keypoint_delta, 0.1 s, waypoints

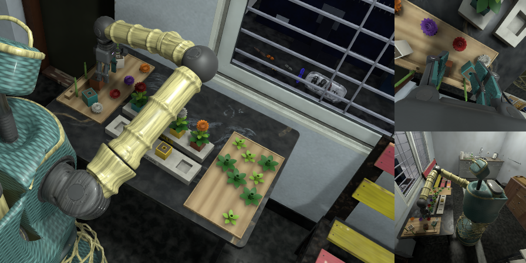R -191 1273 1288, 0 100 -1, -32 -1 -95, 59. Base. Camera 1428, 12 77 62, 99 -15 0

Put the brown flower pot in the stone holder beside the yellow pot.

R463540542499500502499501502 B500500500
